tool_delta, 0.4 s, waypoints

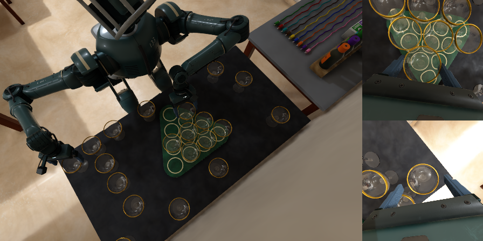R -489 909 128, 2 98 -20, -99 -1 -12, 104. L 31 896 361, 18 91 -38, -89 -1 -45, 86. Base. Camera 1044, 1 94 33, 100 -1 0

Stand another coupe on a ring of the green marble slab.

R495499527500500500478 L486500527500501500496 B500500500
